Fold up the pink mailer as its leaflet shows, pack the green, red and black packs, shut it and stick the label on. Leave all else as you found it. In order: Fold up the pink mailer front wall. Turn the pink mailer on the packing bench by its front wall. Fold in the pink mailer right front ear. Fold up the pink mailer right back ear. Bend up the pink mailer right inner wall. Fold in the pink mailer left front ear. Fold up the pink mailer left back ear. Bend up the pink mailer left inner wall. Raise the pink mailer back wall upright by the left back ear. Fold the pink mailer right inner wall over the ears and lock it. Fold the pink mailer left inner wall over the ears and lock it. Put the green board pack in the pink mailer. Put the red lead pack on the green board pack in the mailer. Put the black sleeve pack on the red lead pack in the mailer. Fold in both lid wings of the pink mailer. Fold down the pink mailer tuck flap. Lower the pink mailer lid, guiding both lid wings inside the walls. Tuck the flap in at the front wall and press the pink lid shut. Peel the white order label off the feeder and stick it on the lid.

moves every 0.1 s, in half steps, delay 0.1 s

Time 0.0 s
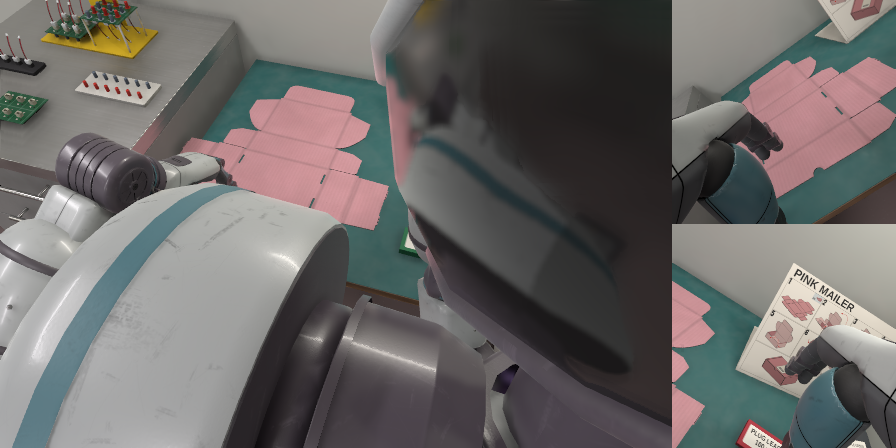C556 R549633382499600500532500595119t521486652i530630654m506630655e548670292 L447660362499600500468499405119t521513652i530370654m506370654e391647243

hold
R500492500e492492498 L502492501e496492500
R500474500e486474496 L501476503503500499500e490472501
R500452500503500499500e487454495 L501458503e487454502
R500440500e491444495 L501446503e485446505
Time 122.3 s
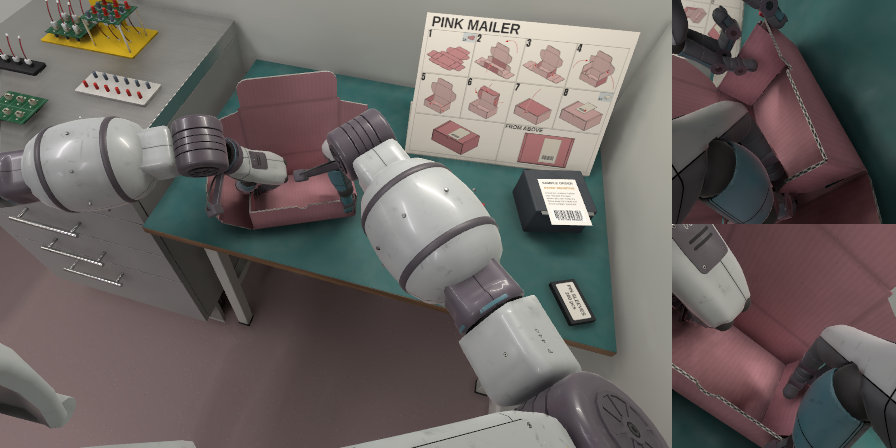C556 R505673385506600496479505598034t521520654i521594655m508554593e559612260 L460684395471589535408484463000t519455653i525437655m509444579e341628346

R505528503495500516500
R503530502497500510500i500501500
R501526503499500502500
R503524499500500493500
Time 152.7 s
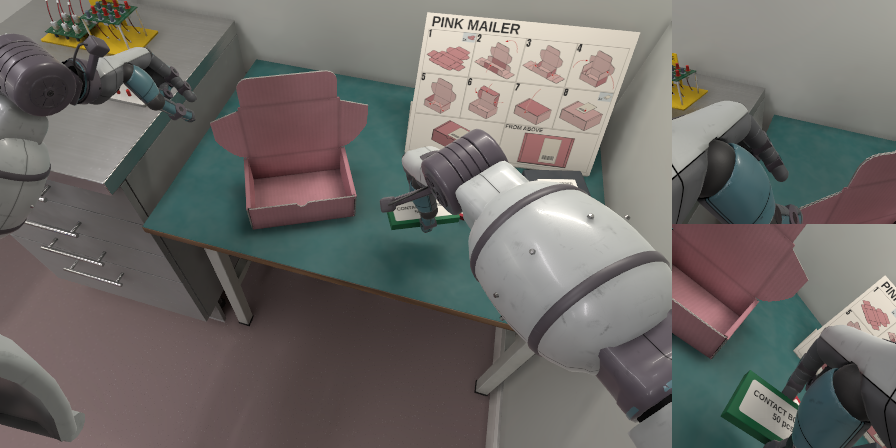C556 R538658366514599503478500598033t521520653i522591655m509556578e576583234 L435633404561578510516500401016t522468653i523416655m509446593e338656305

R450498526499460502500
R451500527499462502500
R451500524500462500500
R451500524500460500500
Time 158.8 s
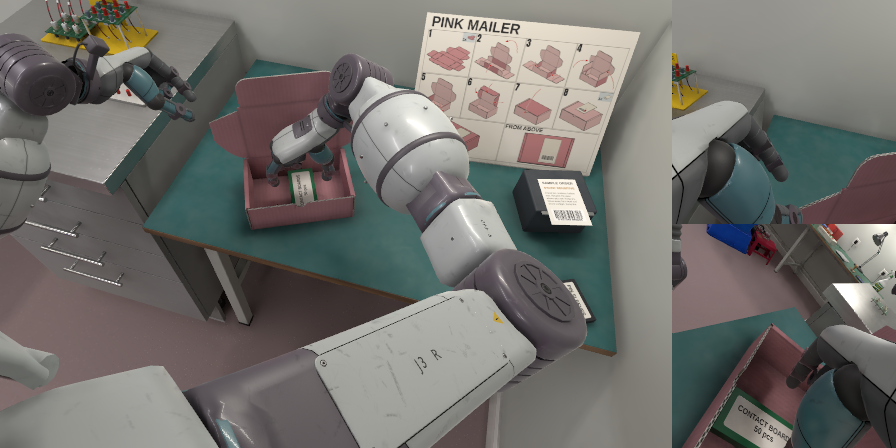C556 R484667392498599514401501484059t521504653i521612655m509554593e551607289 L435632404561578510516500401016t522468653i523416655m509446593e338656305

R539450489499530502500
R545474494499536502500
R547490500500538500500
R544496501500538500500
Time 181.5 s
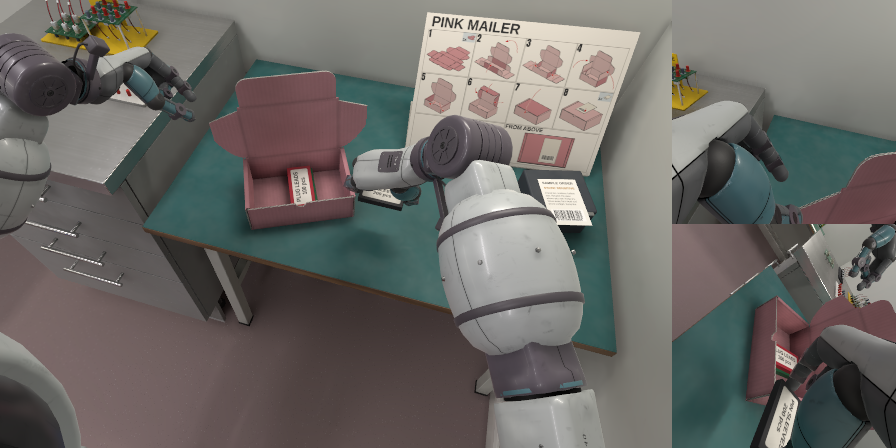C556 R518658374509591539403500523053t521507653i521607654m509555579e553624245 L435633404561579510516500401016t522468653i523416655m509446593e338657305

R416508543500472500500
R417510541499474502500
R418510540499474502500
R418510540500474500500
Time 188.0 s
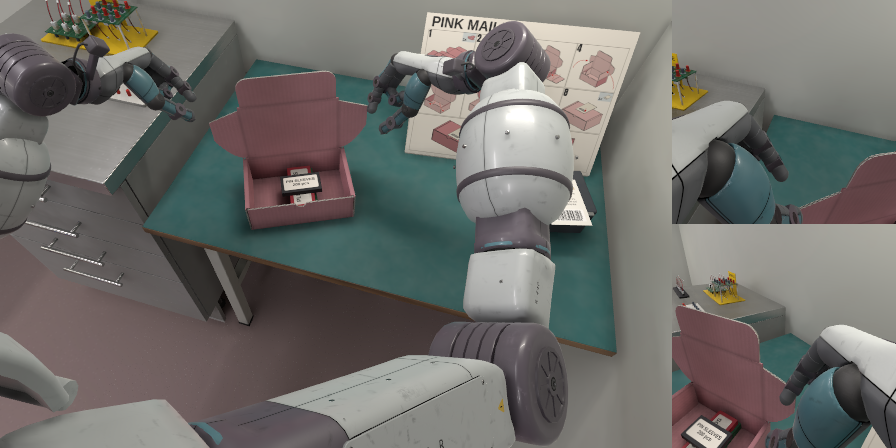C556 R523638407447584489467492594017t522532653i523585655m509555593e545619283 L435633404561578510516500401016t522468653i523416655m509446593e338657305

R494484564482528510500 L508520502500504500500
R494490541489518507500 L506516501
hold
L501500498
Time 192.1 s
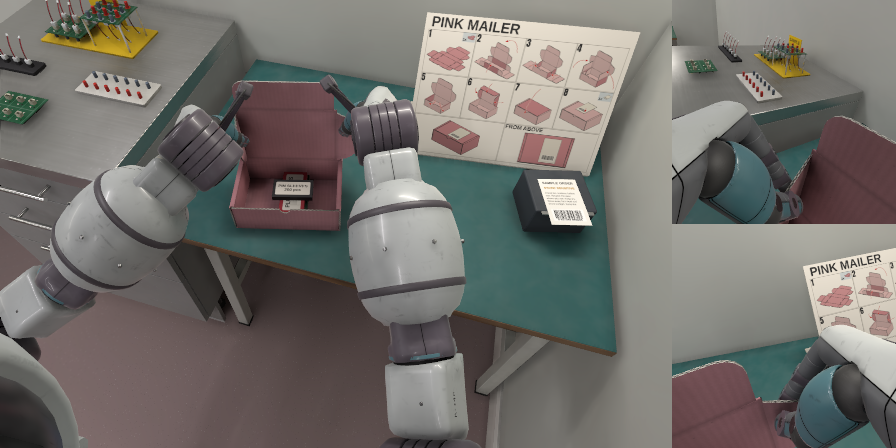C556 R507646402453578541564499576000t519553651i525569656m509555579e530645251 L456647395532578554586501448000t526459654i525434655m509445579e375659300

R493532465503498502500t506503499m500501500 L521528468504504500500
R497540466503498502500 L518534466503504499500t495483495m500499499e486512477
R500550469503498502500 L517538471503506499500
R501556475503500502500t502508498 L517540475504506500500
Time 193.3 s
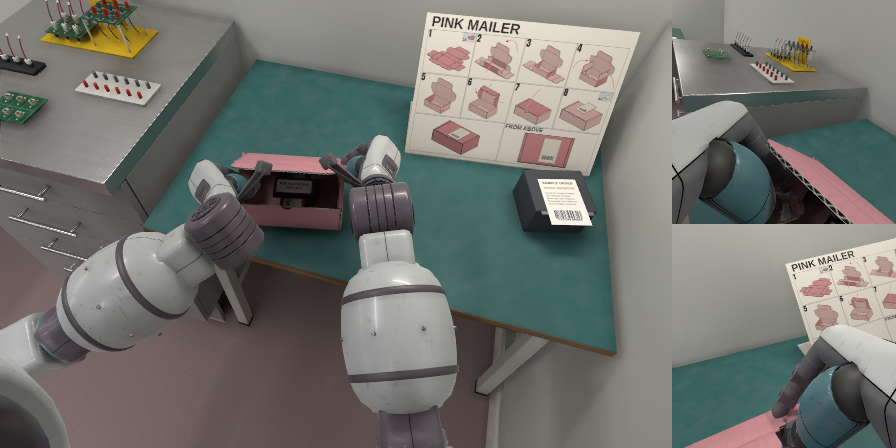C556 R508657389452571552565488575000t512544653i527564654m509556579e525649230 L459661381530573562586508449000t525459654i525434655m509444578e370663289

hold
hold
R494530506t507510498i500494498 L506502506t495488496i502508497e492498509
R494524506t502503499i500498499 L501502505t498497499i500502499
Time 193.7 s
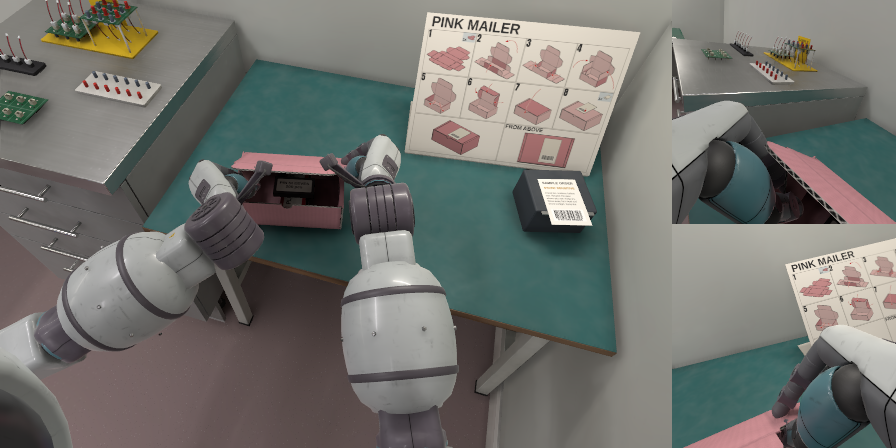C556 R508657389452571552565488575000t512544653i527564654m509556579e525649229 L459662381530573562586508449000t525459654i525434655m509444578e369663289

R495516504t500499500i500501500 L496502507t500501500i500499500
R495510504 L494502506
R498502503t502501500i500502500 L493500503497504501500t499500500i499498501
R501496503494496499500t502501500 L493500503t499500500i500497501
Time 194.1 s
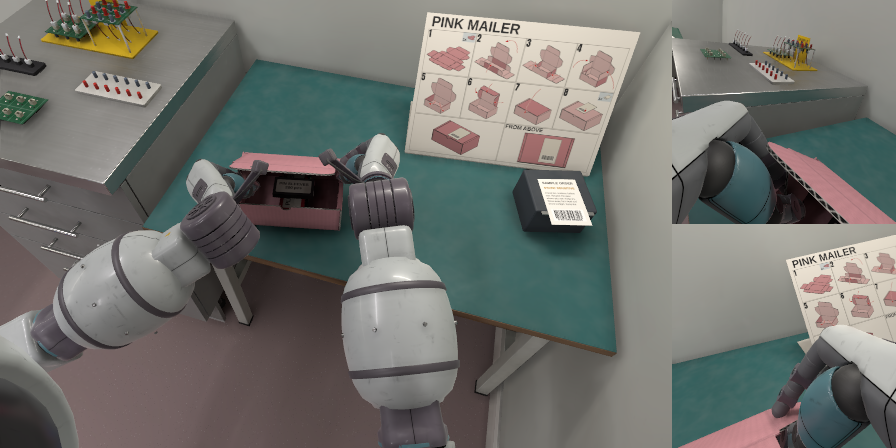C556 R507657389452573549565491576000t510541653i528564654m509556579e526649231 L458662382531573561585508448002t526462655i525434655m509444578e367663290

R507494504497488498500t502499500i500505501 L494496506498502499500t499502499i499494501
R515492507500480496500t505494500i498512501m500499505 L495490509498502499500t498505499i499489501m500501505
R519490507500476496500t507491500i497517500m500498509 L494484510496502500500t497506499i498483499m500501507
R520490510502474497500t507490500i495518499m500499505 L494484510t497508499i498482497m500500507
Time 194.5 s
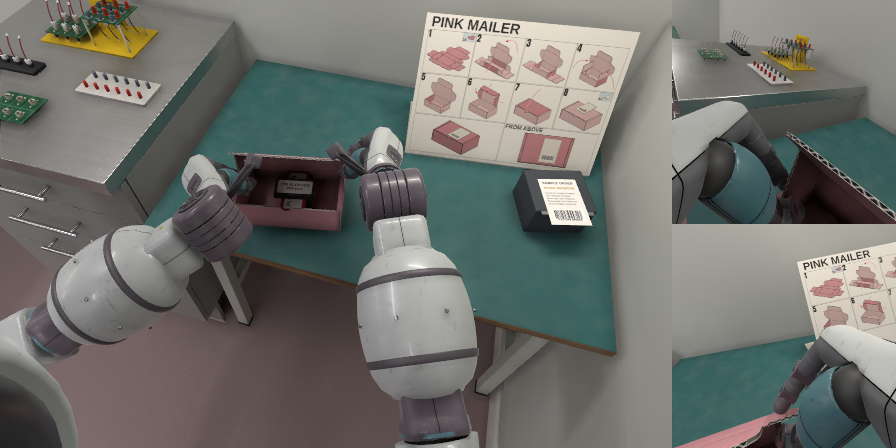C556 R509654390449574544555489583008t516536653i526576655m509555583e536642232 L456659383532574559584506447010t524465654i523424658m509445582e367663291

R519490516503474495500t505494500i497509500m500498508 L495486513498502499500t498508500i498479494m500500508
R518490517503474495500t503498500m500499508 L495488513498502499500t499505500i499490498m500500503
R518488517503474495500m500499509e560440524 L493488515t499501500i500501501m500500503
R519490516504476498500m500501504e553442525 L496486514497502501500t499498500i501508502m500500504
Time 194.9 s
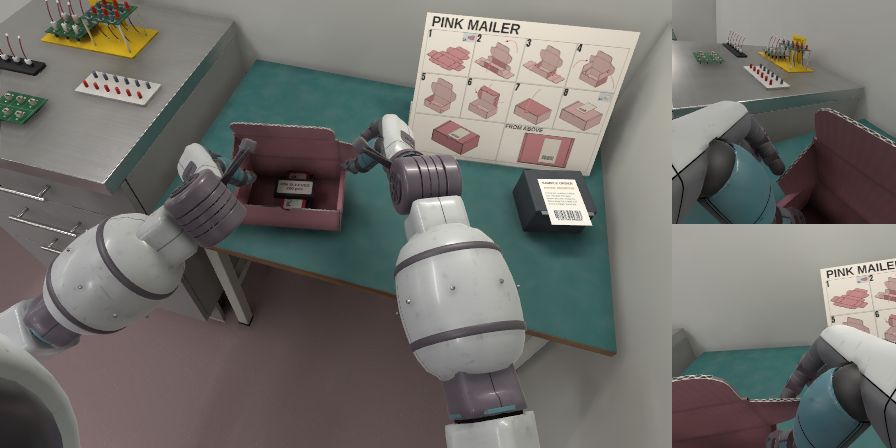C556 R512652393444575535538485591017t521531653i523585655m509553593e549630237 L455656386533575558584505446025t522472654i522408654m509445588e367663293

R519492516504476498500m500502500e542452527 L499488513
R518490517505474496500m500501499e528462531 L501486514498502499500t499497500i500504500
R515492518503474495500 L500490516t500498500m500500501
R509490520503476495500 L500488516498502499500
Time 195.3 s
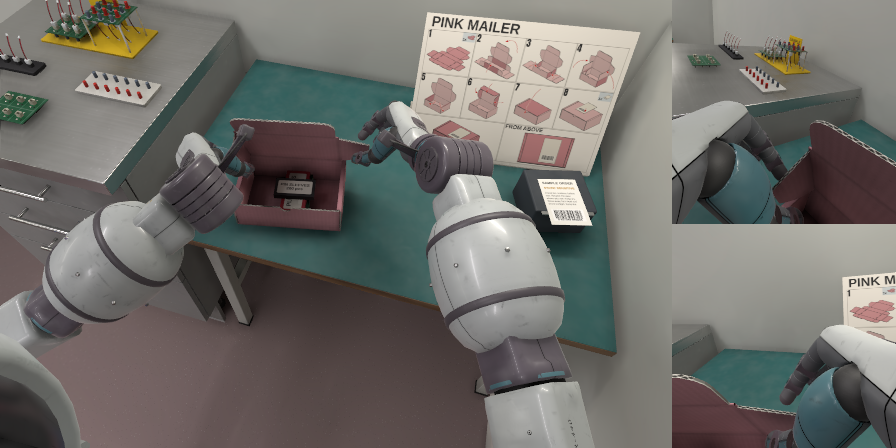C556 R515649396441576527520482596018t521531653i523585655m509554593e555621243 L455653389533575557583505445018t521469654i523415655m509445592e368661295

R505494519503476495500 L501492514e503494518
R501494517504476498500 L501492514498500499500
R500496512503484499500 L500494512498500499500
R500500504
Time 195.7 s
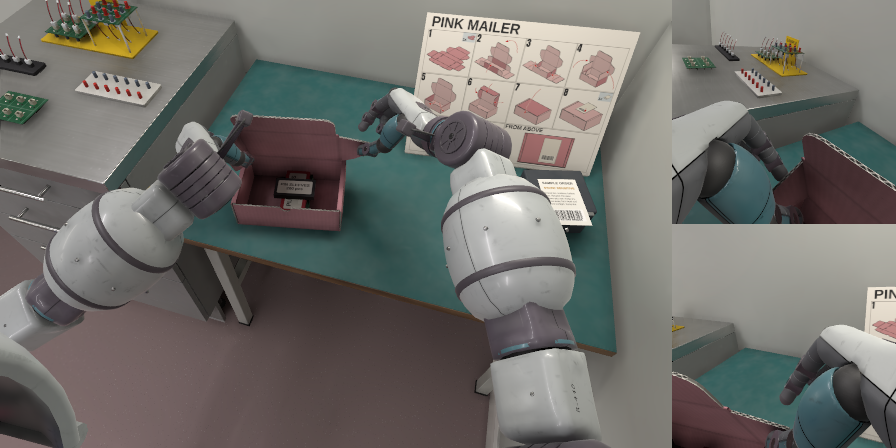C556 R516648399439577519505479598018t521531653i523585655m509554593e555621250 L455651392534576555583503444018t521469654i523415655m509445593e369660298

hold
hold
hold
hold
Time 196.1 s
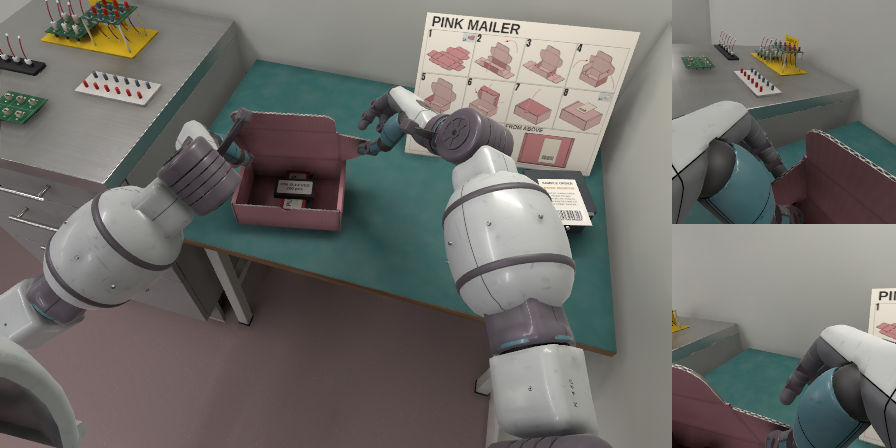C556 R516648399439577519504479598018t521531653i523585655m509554593e555621251 L455651392534576555583503444018t521469654i523415655m509445593e368660298

hold
R500502500
L501502498
hold
L500502500
hold
R499502497501502498500t500502500i500497500 L497502501t500496499i500503500
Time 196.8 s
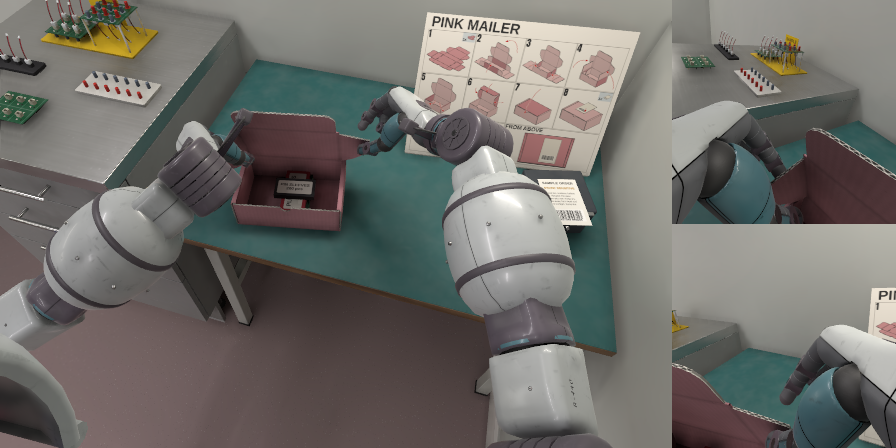C556 R516648399439577519504479598018t521531653i523585655m509554593e555621251 L455651392534576555583503444018t521469654i523415655m509445593e368661298

R497504493505504499500t500504500i500496500 L496504500t500494499i500504500
R496504488509504501500i500496500 L493504500t500495500i501504500
R495504485511506502500t500503500i500496500 L493506500t500497500i501504500
R494502487512506500500t500503500i500496500 L492504502t500497500i501504500
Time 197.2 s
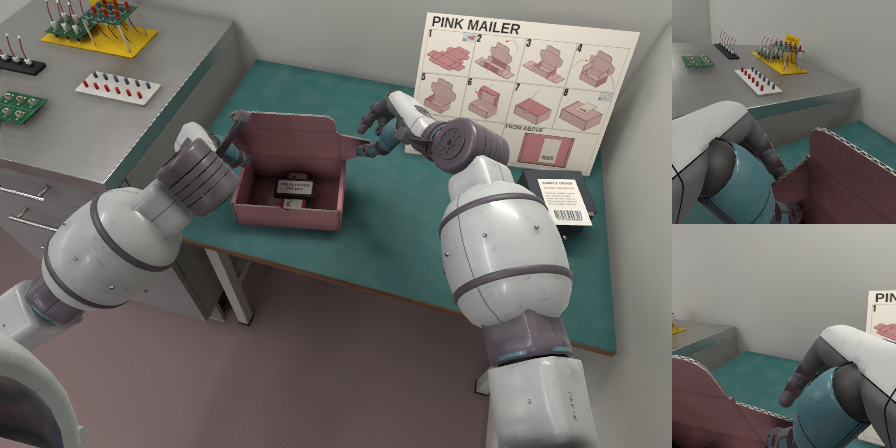C556 R515649397440576525508474596012t521535653i523581655m509554593e554622246 L454652392534576555583503444010t521464653i523420655m509445593e367661298

R496506488510506499500t500503500i500495500 L492506502t500496500i500504500
R496504491507504500500t500503500i500495500 L493504500i500504500
Rt500503500i501495500 Lt500496500i500504500
Rt500503500i501495500 Lt500496500i501504500
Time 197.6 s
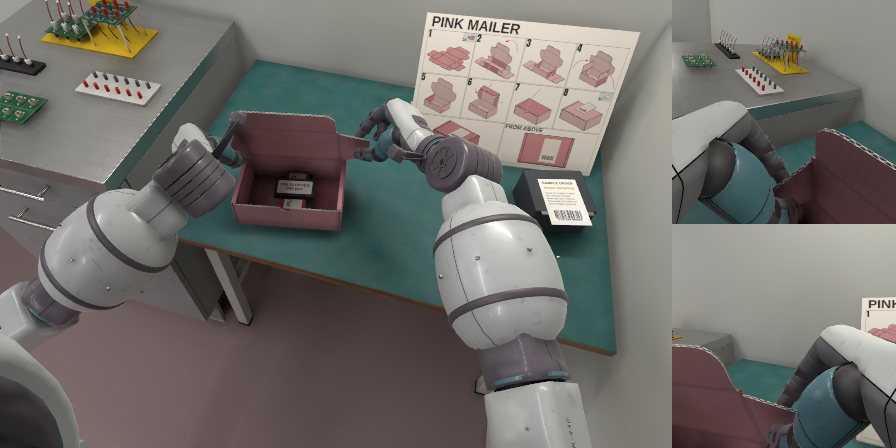C556 R514649396441574531510469594006t521538653i524575655m509554593e554624242 L453653392534576555583503444004t522460653i524425655m509445593e366661297

Rt500503500i501495500 Lt500496500i501504500
R498504499501504503500t500503500i500495500 Lt500496500i501504500
R499502497500514504500t500503500i500495500 Lt500496500i500504500
R499502497499522506500t500504500i501495500 L500500500t500496500i500504500
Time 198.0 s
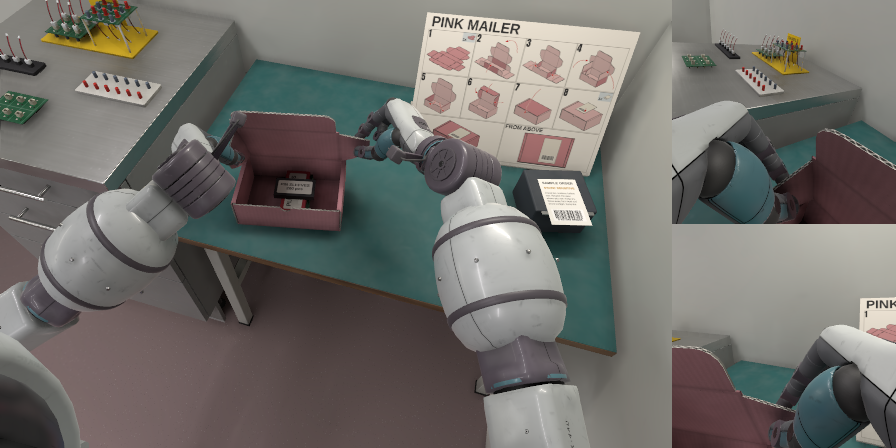C556 R514649396441573534515469594000t522542653i524569655m509554593e553624240 L453653392534576555583503444000t522455653i525429655m509445593e366661297

R498500499499526509500i501496500 L499498502t499496500i499499500
R496502500497528510500t500504501i500500499 L501498503t500496500
R496502500494532510500t500504500 L501496505t499500500i501502500
R495500497493536512500t499500500i499500500 L501494505t501490496i502513496m500500498
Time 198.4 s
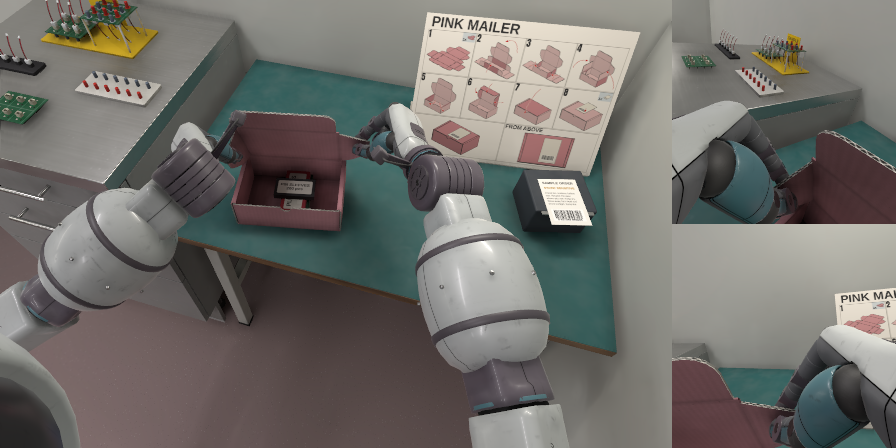C556 R514649396444570544536473589000t521546654i525567655m509554593e548630236 L453652393534576555583503444000t521451653i524428655m509445593e366661298

R494502494493538512500t501509497i502487497m500500498 L501496505t502480492i504525491m500501496
R492504493492538509500t502520492i504476491m500499496 L502496504t504472487i506530486
R491504492493538508500t504528488i506469485 L503496502m500500496
R489504491493538508500m500500496 Lm500500496
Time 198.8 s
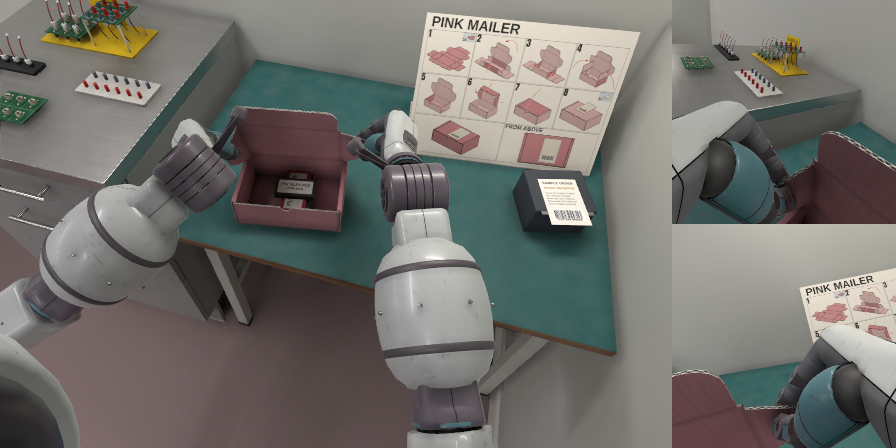C556 R514649395452569555561481577000t521549652i529564655m509553590e529647234 L453651394534576555583503444000t521449652i525432655m509446588e367661298

R486506492493538508500t505526489i501471486m500500496 L503498502500500500500m500500496
R486506492491536507500m500500496 L503498502m500500496
R485506493491534507500t508526489m500500496 L505496503
R484506492492532505500m500500496 Lm500500496
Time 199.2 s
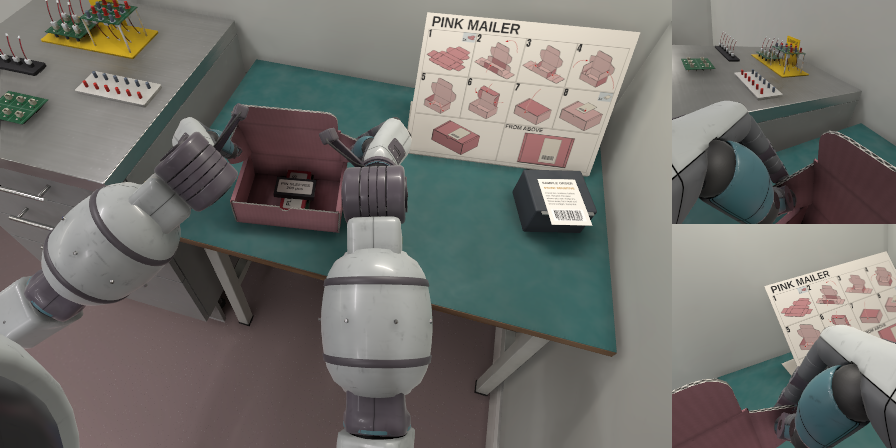C556 R513649393463569562580488560000t518550652i526564655m509554585e507659237 L453651395533576555583504445000t521449652i525432655m509446583e368660299

R482508491492528505500 L505498499
R478508489493524503500t509526489m500500496 L507500497m500499497
R477508491493518500500 L509500496
R476508493493512500500 L511500497
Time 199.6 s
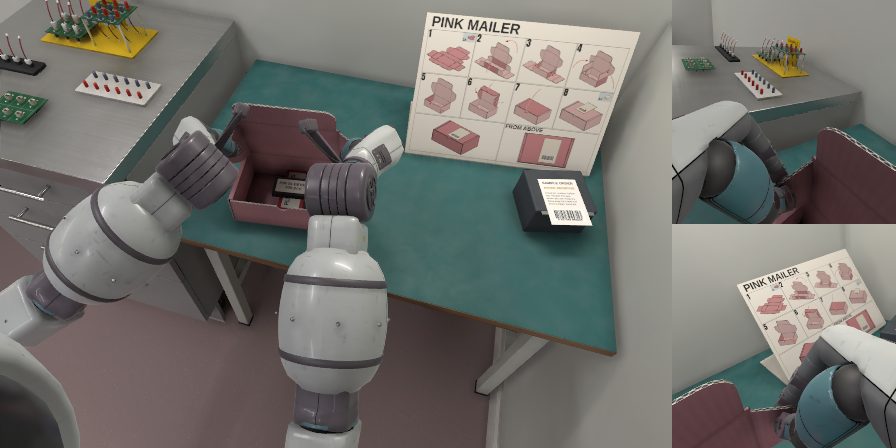C556 R511649391473570566589493545000t518550652i526565655m509554581e492664240 L453651395533576555584504445000t522449652i524431655m509445580e369660299

R477508496493508500500m500502498 L511498497
R480508495493504500500 L510498499
Rt509525489 L508498498t502474489i506530486m500499499
hold
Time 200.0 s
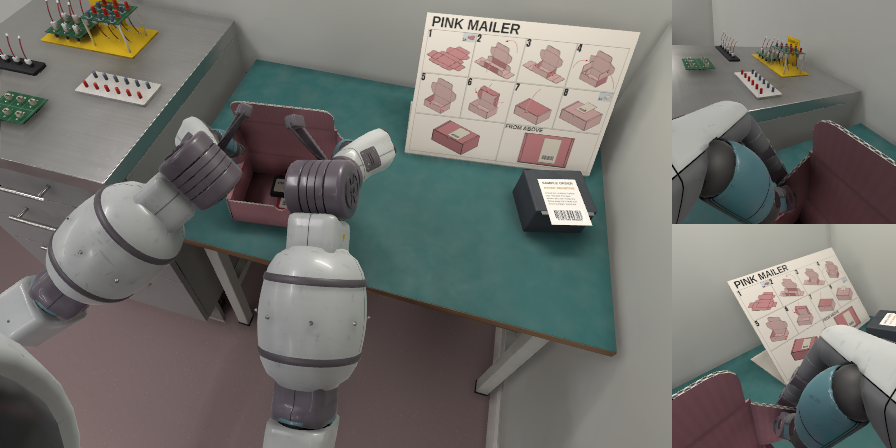C556 R509650390476572565591495540000t519550652i526565655m509556579e488665241 L454651395533576556584504445000t523449652i524431655m509444580e369660299

R491506504
hold
hold
R485506498497496501500t509522491i504473488 L507498504500506500500t500477490i505527488
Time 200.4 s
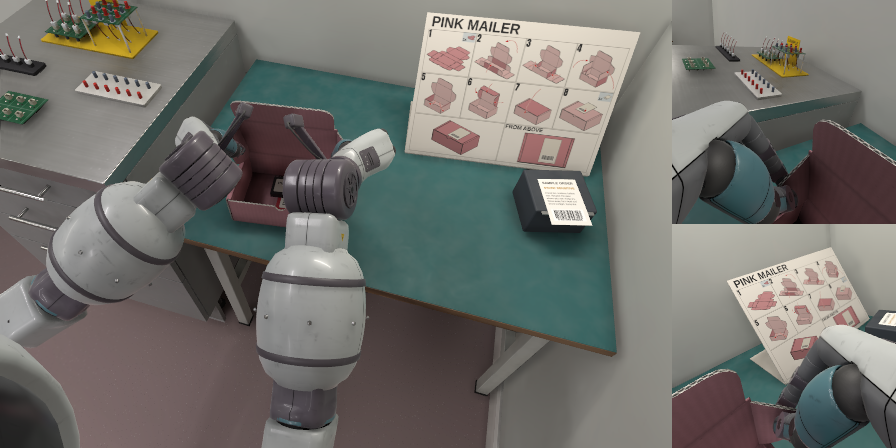C556 R509650390476572565591495540000t520550652i526565655m509556579e488665242 L454651394533576556584504445000t523450653i524431655m509444579e369660299

R481506493t509520492i504475489 L508498507500510500500t500479491i505525489e488496512
R475506495497494501500t508518493i503477490 L508498507501510498500t499481492i504523490e487498511
R473504498t508518494i503478491 L508500502501508498500t499482493i504523491e490498505
R474506501497492501500t507517494i503479492 L508500498501508498500t498484494i504522492
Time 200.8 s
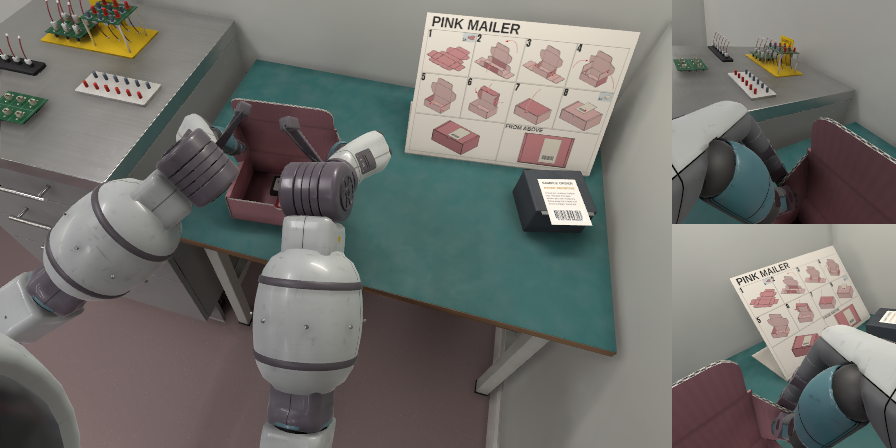C556 R507650388475573564591495542000t523548653i528566656m509556579e487665240 L455651396535576554581504442000t524450653i524429655m509444579e367660301

R475504503 L508496498501508498500
R475504503499492502500t502517494i497477490 L508500498498508499500t496485494i504522492
R471502506500490500500i493477490 L510500499498508499500
R473504507500490500500t499518493i494478490 L511500497501510498500t495486494
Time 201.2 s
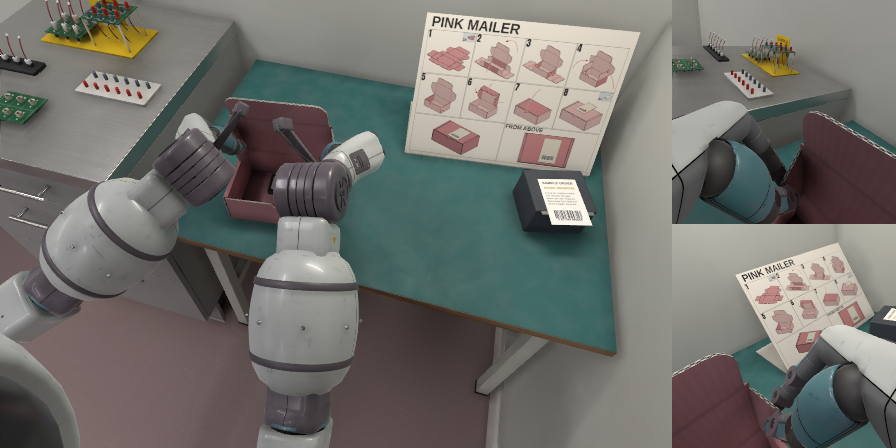C556 R503650388473573563590495544000t526545654i528566656m509556579e487665240 L455651396536577553580504440000t525450653i524427656m509444579e366660301

R478504506500490500500i500480492 L508500495501510498500
R482506503i501480492 Lt494486494
hold
hold
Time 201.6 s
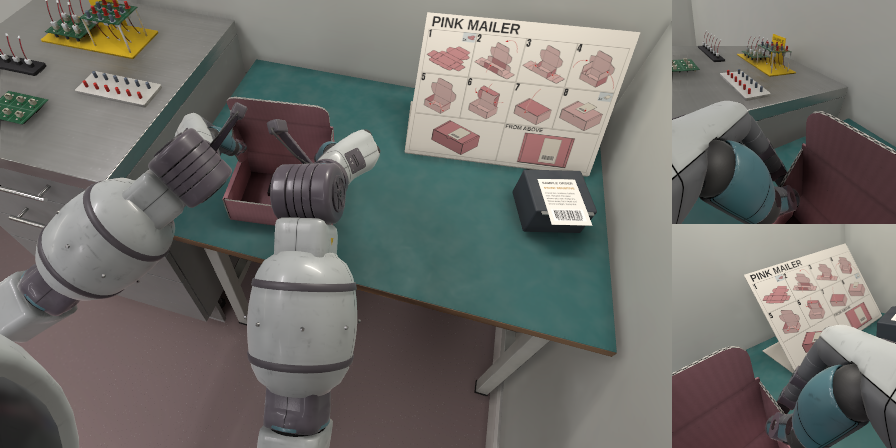C556 R502650388472572563589494546000t526546653i524568656m509556579e487665239 L455651396537577552579504438000t525450653i524427656m509444579e365660301

hold
R486510501 L510504495501506498500t493486494
R482512499t500517494 L511506490501508498500
R482518491496494500500e509500489 L511512486502512497500
R484522488 L510516483502514497500
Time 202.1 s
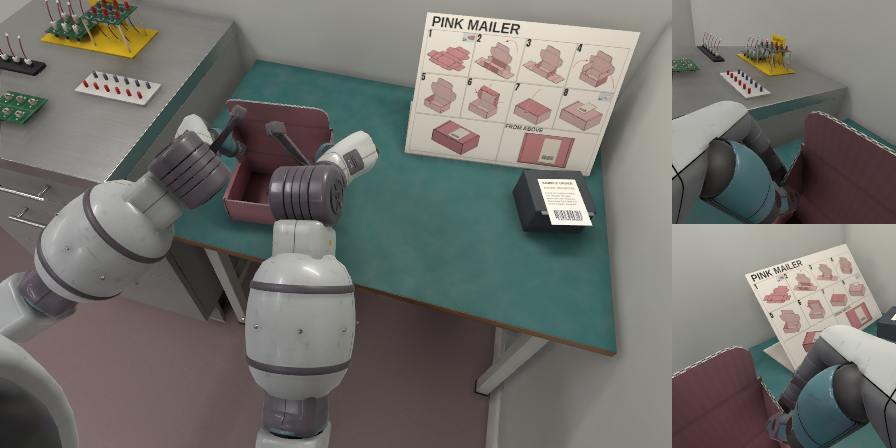C556 R501650388472572563588494546000t526546653i524569656m509556579e487665238 L454652395538577552578505437000t525451653i524427656m509444579e363660300

R485528486497492501500t499516495 L509520482503516499500t492486494
R486528489497492501500 L508522484503516499500
R486530489 L508524484501516498500e461502491
R486530492495492501500 L508526486499516497500
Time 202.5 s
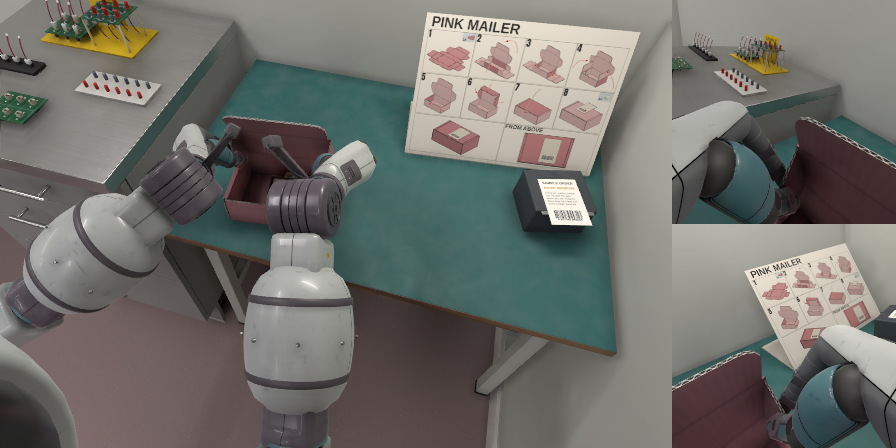C556 R500654384472573563588492547000t526546653i524569656m509556579e487665232 L454655391541575552574507433000t524452653i524427656m509444579e357662297

R488530493t498517494 L509528489499516497500
R492532493497492501500 L509530489499516497500
R494530494 L502528492498516499500
R495524497 L496522495498514499500
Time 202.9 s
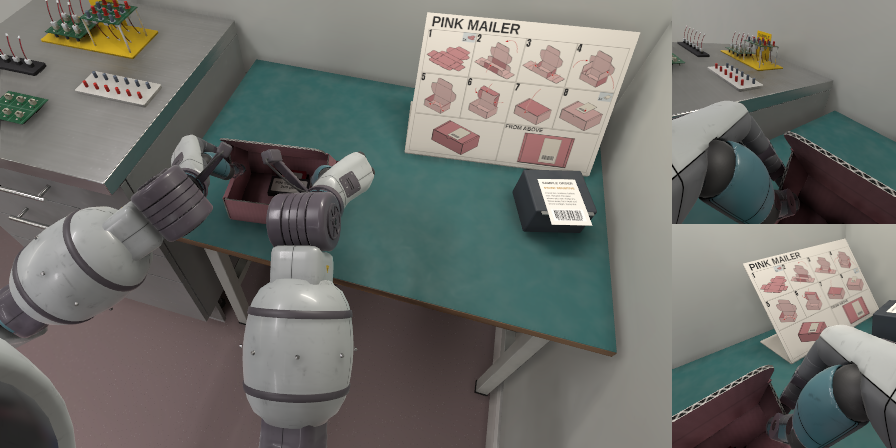C556 R500658382472573562587492549000t525545653i524569656m509556579e487665228 L453660389545574551569508428000t523454653i524427656m509444579e351662295

R495520501495494501500 L493518500498512499500
R493518503t497517494 L492516502498510499500
R495514504 L496512502
R493512503497494501500
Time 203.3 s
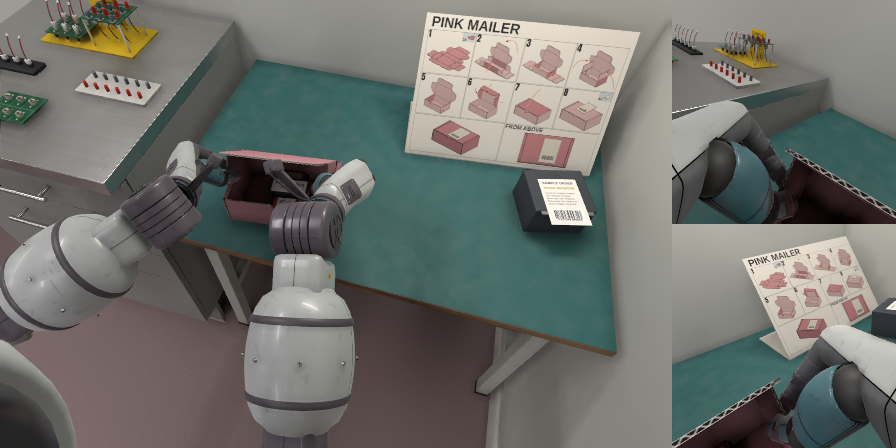C556 R500660381472573562587492549000t524544654i524568656m509556579e487665227 L451662389547573549566509425000t521454653i524428656m509444579e346662293

hold
hold
Rt498514496i503483495
R493508503t499505499i501494499 L502506501496502500500t496484495i503520493
R493506503496494502500t500499500i500501500 Lt496485495i503519493
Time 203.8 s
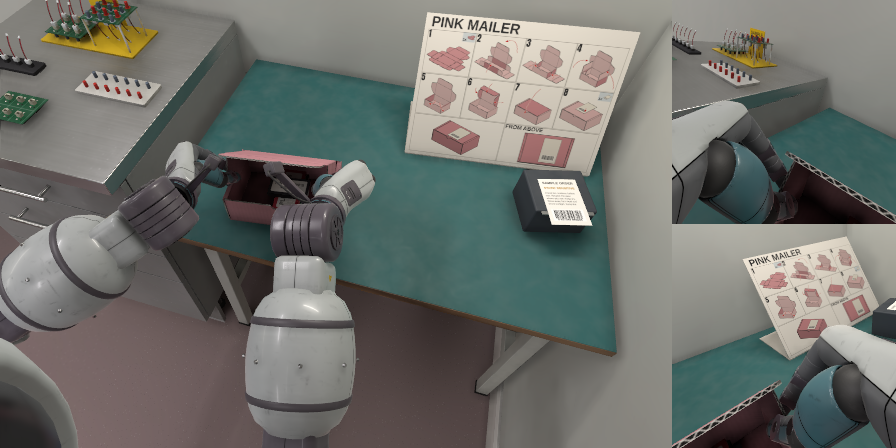C556 R500661381472573562586491550000t524544654i525568656m509556579e487665226 L451662389547573549566508425000t520455653i524429656m509444579e346662293

L502506501497502498500i503517494e497498505
R495504504 L502506501498500499500t497485495e497498505
R496502502t500500499i500500499 Li503516495
R497500501500496500500t500497499i500502499 L502504501497500501500t498486496
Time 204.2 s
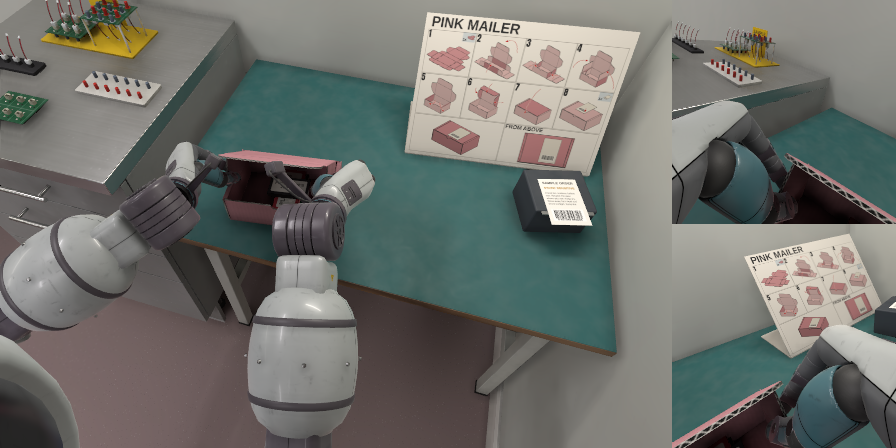C556 R500661380470574561586493551001t525542654i524571656m509556579e489665226 L450662389546573550567508427000t520455653i524430655m509444579e346662294

R497500501500496500500t498493500i499507499m500499504 Li503515495
Rt498490500i499512498m500496505 L502506501497500501500
R498500499500496500500t498490500i499515498m500499508
R499498490t498490500i498511500m500500505 L502506501498500499500
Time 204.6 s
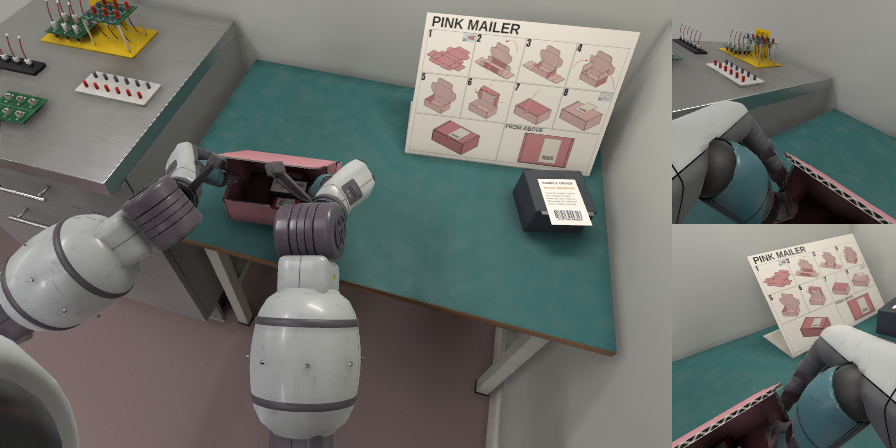C556 R500660380469574560585492553011t523534653i523579654m509553583e490664226 L450662389545574551568508428000t520455654i525430656m509444579e347662294

R498494480t499495500i499505501m500501507
R496492476t499498500m500501506
R497490475t499501500m500500503e503496479
R496486465t499502500i500499500m499501503e507494469
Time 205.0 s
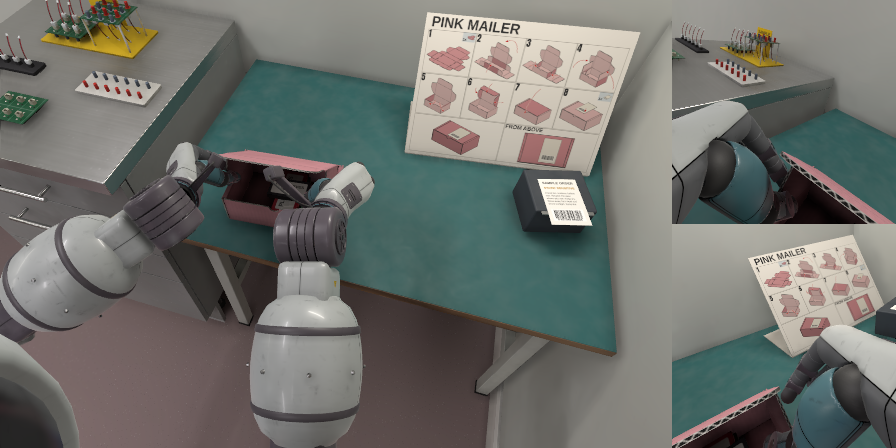C556 R499659376469573560584492554022t522528653i522587655m509554591e490664222 L450662389545573551569507428000t520455654i525430656m509444579e348662293

R494478455502498497500t500502500e508492456
R493468454508494486500t500501500e512488442
R492462458516488477500
R493460465519486472500
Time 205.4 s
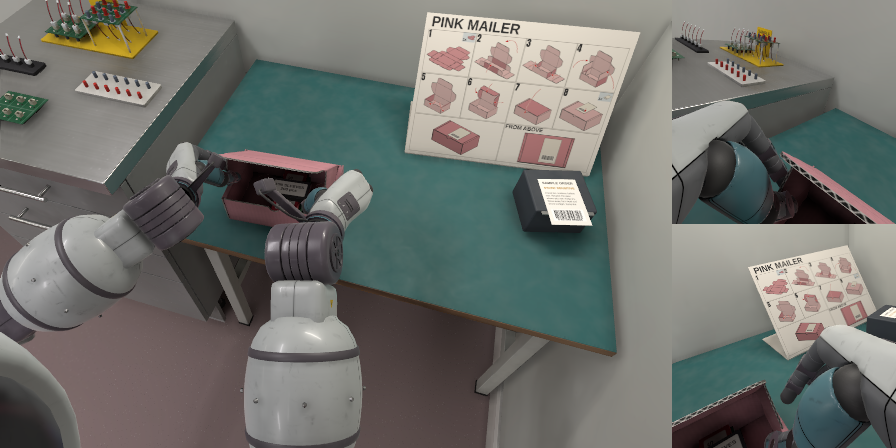C556 R498653368472573562582484555021t521530653i522587655m508555593e493661210 L450662389545573551569507428000t520455654i525430656m509444579e348662293

R494464471522486471500
R493464477522484471500 Lt499487496i501513495
R492466479522484471500
R490466482522484471500
